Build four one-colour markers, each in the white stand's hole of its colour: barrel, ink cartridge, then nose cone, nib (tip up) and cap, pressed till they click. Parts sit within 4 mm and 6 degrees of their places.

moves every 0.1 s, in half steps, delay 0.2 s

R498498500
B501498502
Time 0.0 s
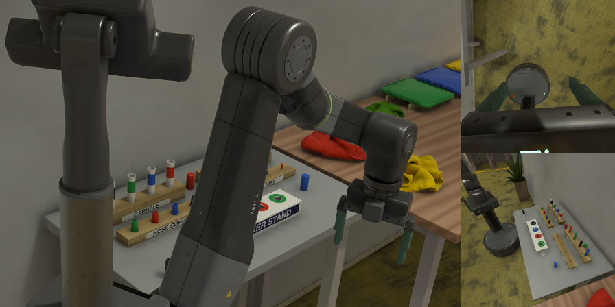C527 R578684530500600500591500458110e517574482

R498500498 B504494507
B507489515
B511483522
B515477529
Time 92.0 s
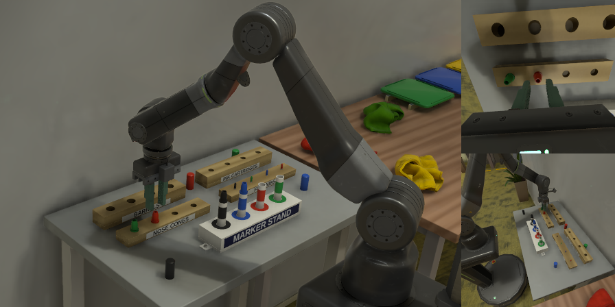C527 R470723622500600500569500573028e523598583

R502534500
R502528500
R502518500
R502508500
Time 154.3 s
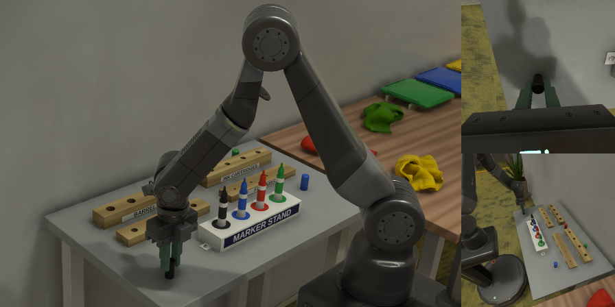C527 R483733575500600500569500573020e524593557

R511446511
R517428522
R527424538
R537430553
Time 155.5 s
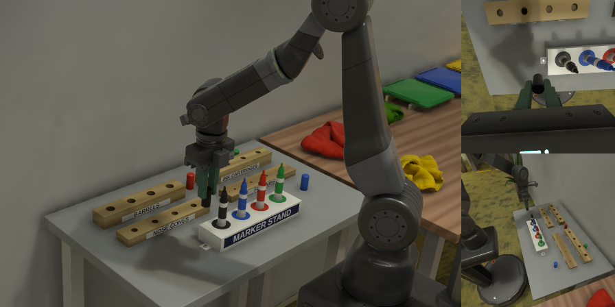C527 R503698605500600500569500573020e559574568

R527482540
R517498524
R509502511
hold
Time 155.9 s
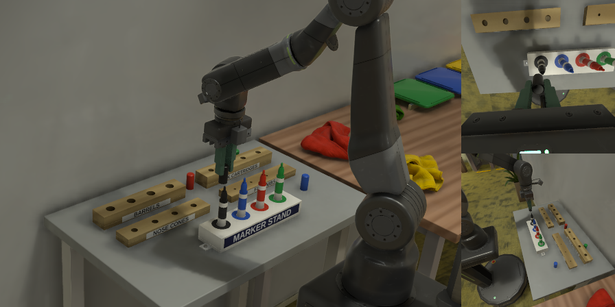C527 R510692615500600500569500573020e563573570

hold
hold
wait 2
R498500498
hold
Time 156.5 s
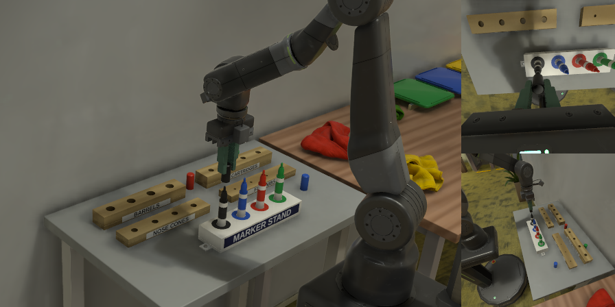C527 R511693617500600500569500573020e563573570

hold
hold
R504512501
R504522499
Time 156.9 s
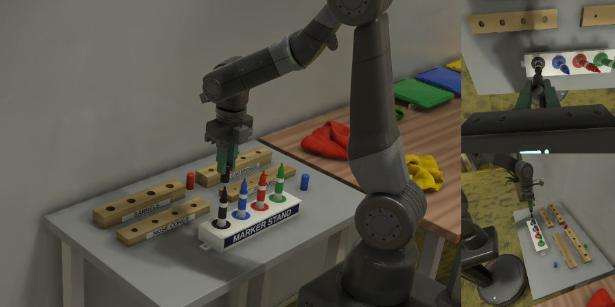C527 R510693617500600500569500573020e563573570

R502526498
R502524500
R502522500
R502520500500502500500
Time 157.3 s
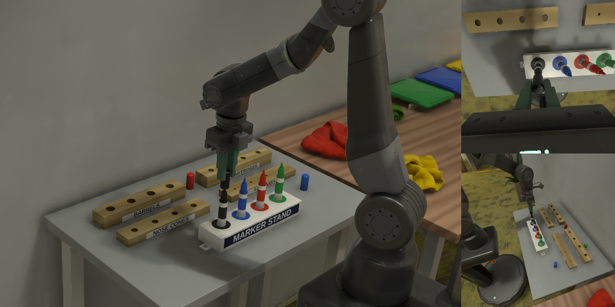C527 R511698617500600500569500573020e560574572

R502520498500508500500
R500520498500514500500
R500518498500520500500
R500514500500520500500
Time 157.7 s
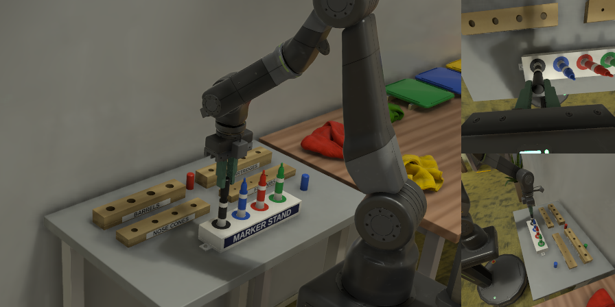C527 R511702617500600500572500570020e557576573

R502506500500512502500
hold
hold
hold
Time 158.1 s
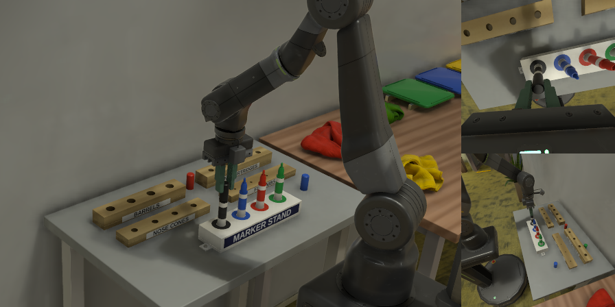C527 R511705617500600500579500561020e555577575

R502508500
R502518500
R502522498
R502528498
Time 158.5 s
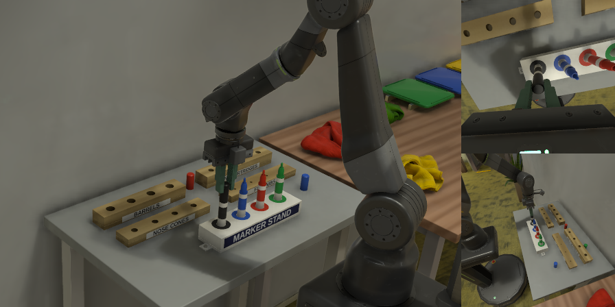C527 R511705617499600500579500561020e555577575

R502528498
R502522498498500498500
R502506498
R502490498
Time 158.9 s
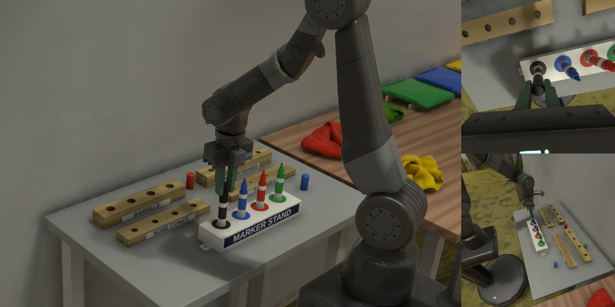C527 R511707617499600500579500561021e553577576

R502480498
R504476499
R504486499
hold
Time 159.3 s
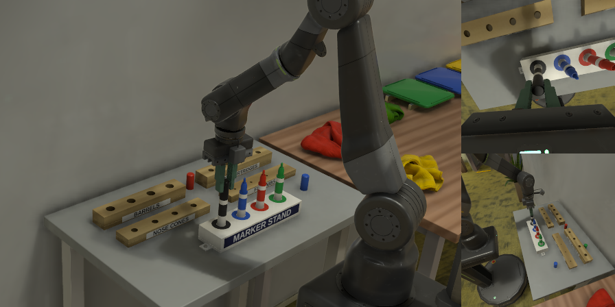C527 R511704617500600500579500561020e556576574

hold
R502510498
R502522498500500500518
R502516498
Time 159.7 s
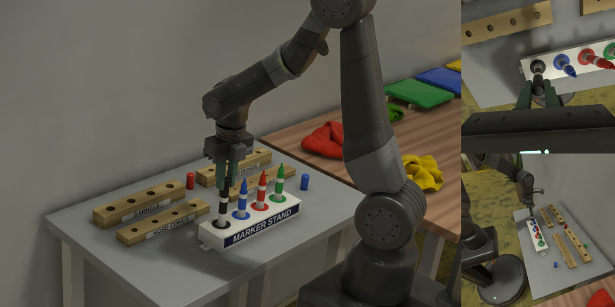C527 R511704617500600500579500561020e556576574

hold
R502500498
hold
hold
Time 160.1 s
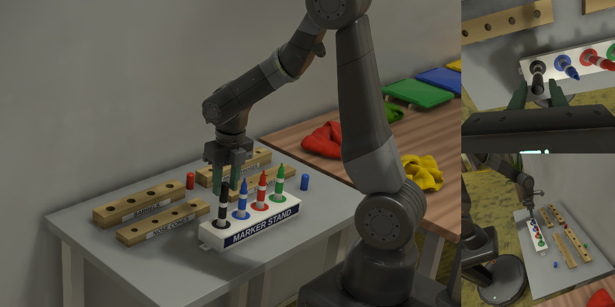C527 R511706617499600500579500561038e554577575

hold
R502482500
R504462503
R516448516
R532444536
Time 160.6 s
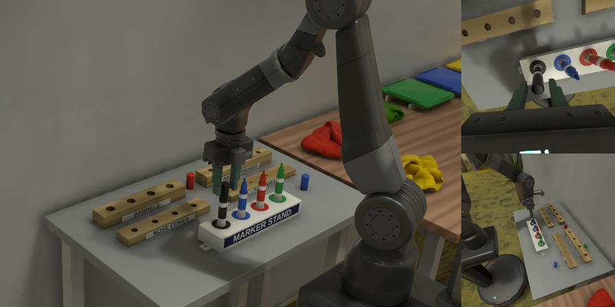C527 R511704617500600500579500561038e557576574

R551464559
R565490577500498498500
R568504585500496498500
R568510585500496500500
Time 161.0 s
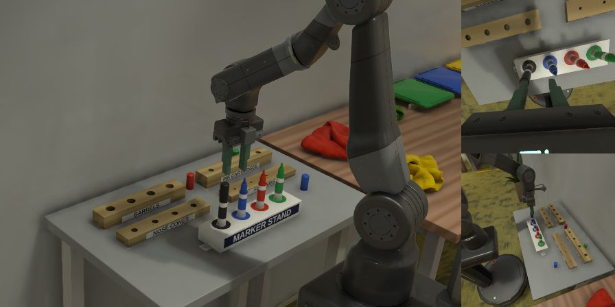C527 R519695627500600500579500561038e564574576

R570512584500494500500
R570512584502494500500
R570512582502496498500
R570512584502496498500
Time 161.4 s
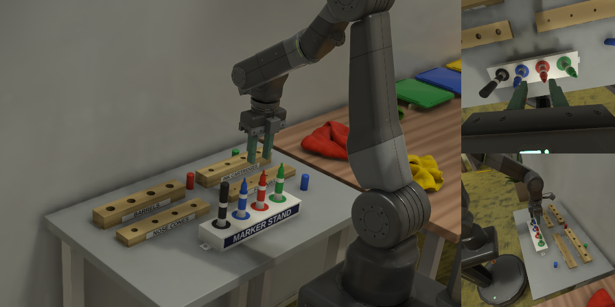C527 R534697646499600499577501564038e566576587

R570512584502494500500
R570512584500494500500
R570516582500496498500
R566524579502496498500
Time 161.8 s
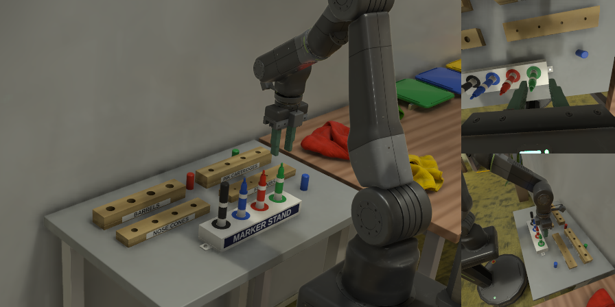C527 R548699662499600500575501567038e568579596

R559542572502494500500
R551562561502494500500
R535576541502496498500
R521578521502496498500
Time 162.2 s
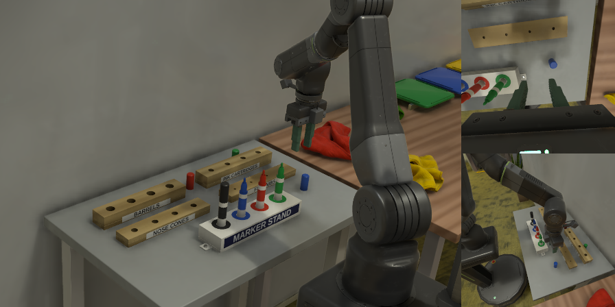C527 R562706680499600499572501569038e571586611

R509562507500496500500
R502540500500496500500
R500518498
hold
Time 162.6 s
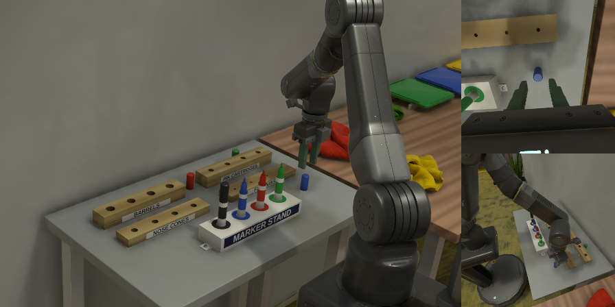C527 R568722687500600499570501572038e571596624

hold
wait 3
R499496496
hold
hold
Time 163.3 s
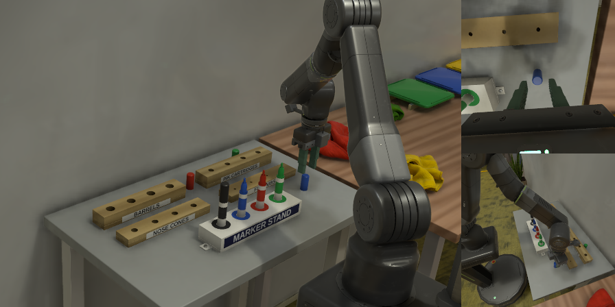C527 R568724687500600500569500573038e570597625

hold
R500510498
R501522496
R501530496
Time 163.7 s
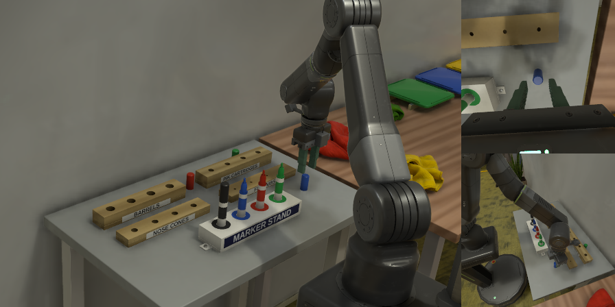C527 R568724687500600500569500573038e570597625

R498530498
R500524498
R501514496
R500506498
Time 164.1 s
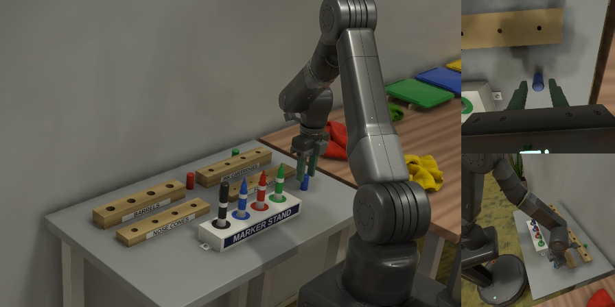C527 R568732687500600500569500573038e569601629

hold
hold
R501498496500500500471
hold
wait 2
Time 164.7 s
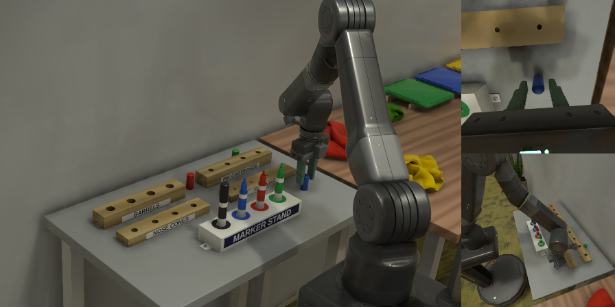C527 R568733686500600500569500573038e569601629

hold
hold
hold
hold
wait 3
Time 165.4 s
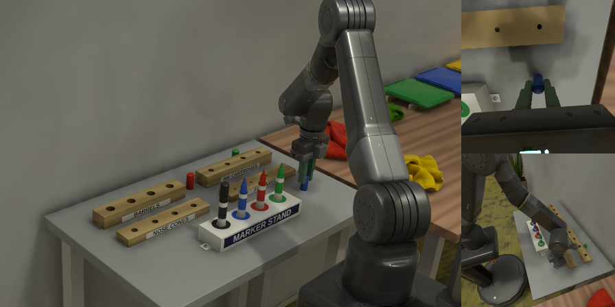C527 R568733686500600500569500573020e569601629

hold
R500482498
R500464498
R498440498
R497420494
R493406489
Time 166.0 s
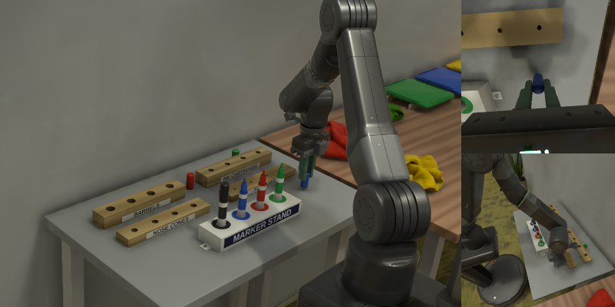C527 R568729687500600500569500573020e569599627

R488402482
R480406471
R471414460
R459432444
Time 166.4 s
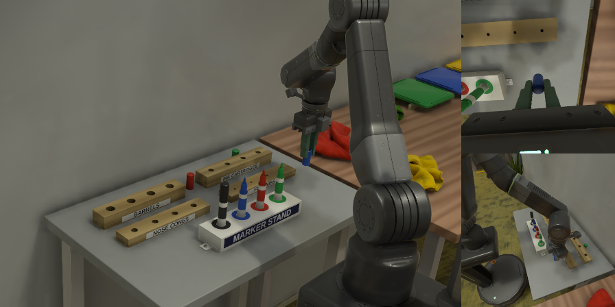C527 R566710685500600500569500573020e572589616

R449452431
R441472424
R440482420
R438486419
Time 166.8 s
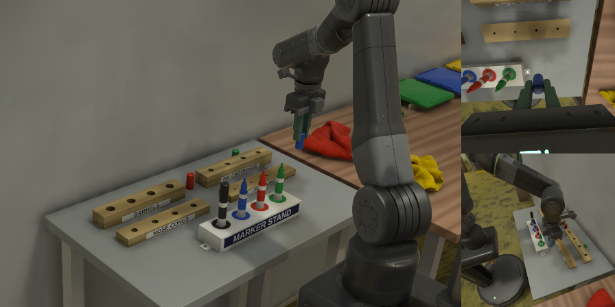C527 R557695673500600500569500573020e572580600

R438486419
R440486420
R440486420
R440488420
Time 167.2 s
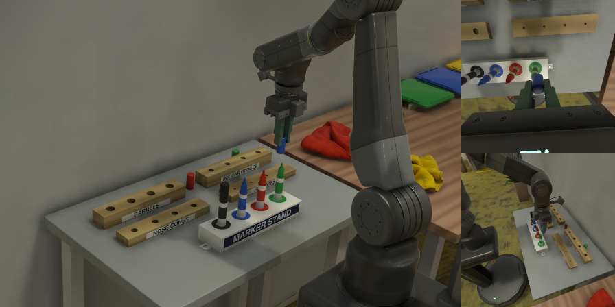C527 R544691656500600500569500573020e570576588

R440490420
R445500428
R455510440
R471518462
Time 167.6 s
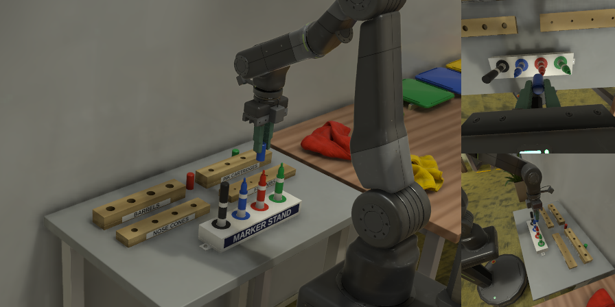C527 R530689638500600500569500573020e569573577

R486520482
R497514494
R500504498
hold
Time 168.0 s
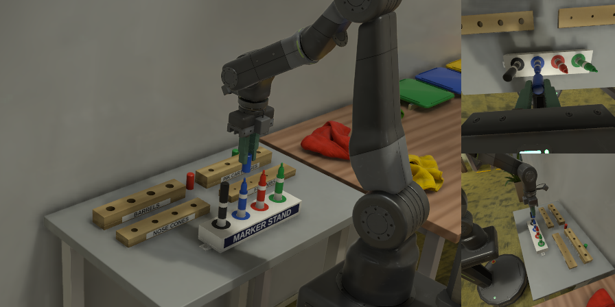C527 R523692629500600500569500573020e567573574

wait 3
R502500500
hold
R502500500
hold
hold
R502510498
R502522498
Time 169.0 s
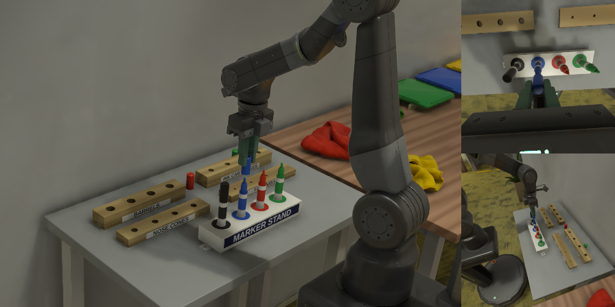C527 R523693629500600500569500573020e566573575

R500526500
R500524500
R502522498
R502522498502502500500
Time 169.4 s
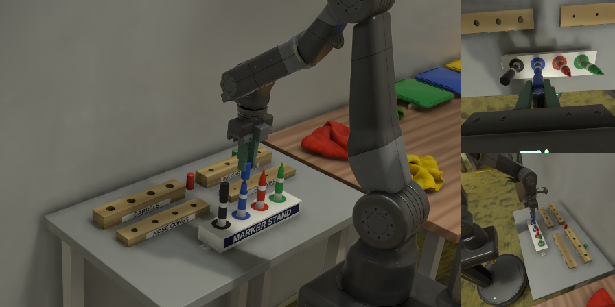C527 R523698629500600500569500573020e563575577

R500520498502508500500
R500518500500516500500
R502518500500520500500
R502514500500520500500
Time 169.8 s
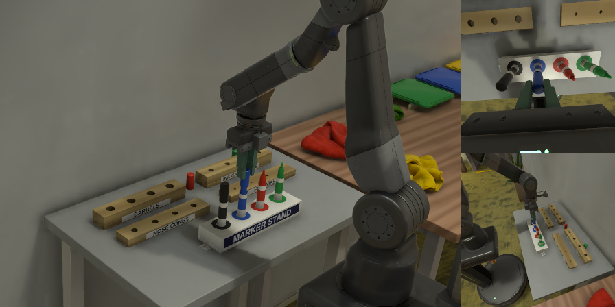C527 R523702629500600500571500571020e561576579

R500506498500512500500
hold
hold
hold
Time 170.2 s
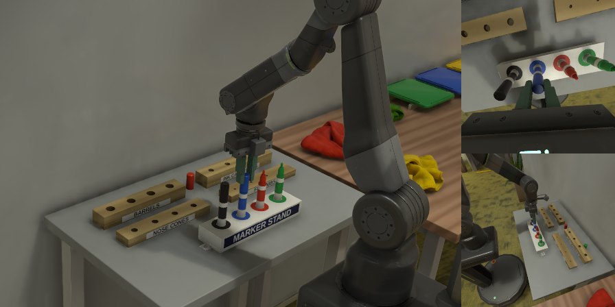C527 R523705629500600500579500561020e559577580

R502508498
R502518498
R502524498
R502528498
R502530498
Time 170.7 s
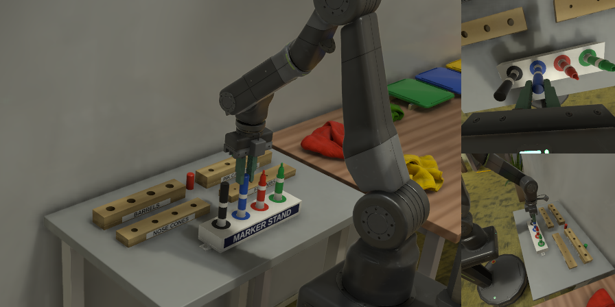C527 R523706629500600501579500561020e558577581

R502524498
R502508498
R502496498
R502486498
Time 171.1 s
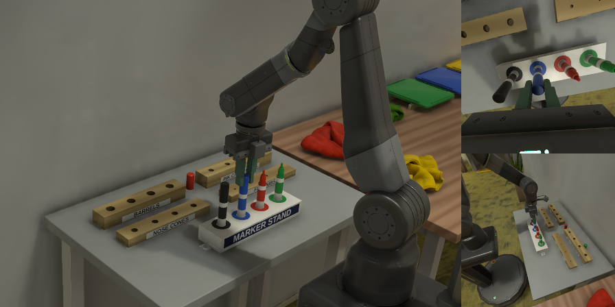C527 R522707629500600501579500561020e558577581

R502478498
R502484498
hold
hold
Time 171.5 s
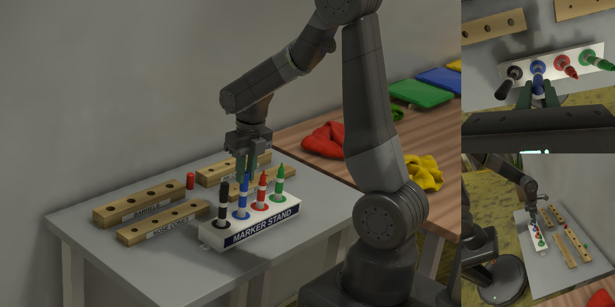C527 R523704629500600500579500561020e560576579

R502508498
R502518498500500500518
R502514498
hold
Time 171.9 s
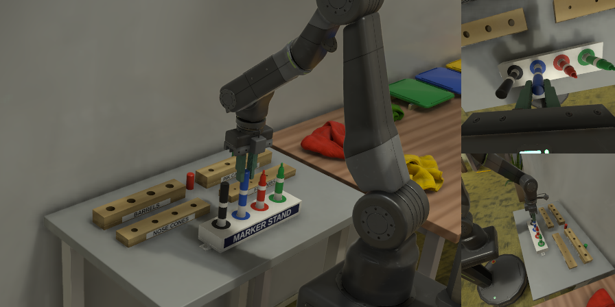C527 R523705629500600500579500561020e559577580

hold
hold
hold
hold
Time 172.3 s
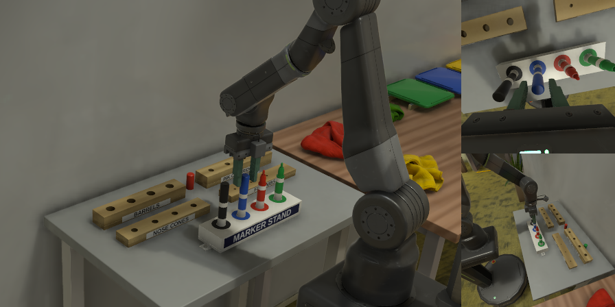C527 R523706629500600500579500561038e558577581

hold
R500484500
R498468502
R488458517
R475460537
